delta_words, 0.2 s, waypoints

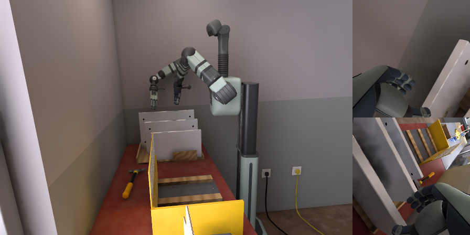R -177 254 1502, -20 95 22, 16 26 -95, 44, tips 13 11 104, 17 68 105, 3 67 105, -11 68 102. L -2 240 1518, -19 97 -16, -2 -17 -99, 44, tips 13 -11 105, 18 -67 106, 4 -68 105, -10 -68 102. Base. Camera 576, -1 22 97, 100 4 0

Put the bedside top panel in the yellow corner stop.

R right 1 down 20 cw 1 close 14t500508499i500496499m500499499r500498500 L right 5 down 30 near 3 tipright 1 close 14t500492499i500504499m500503499r500502500 B500500500
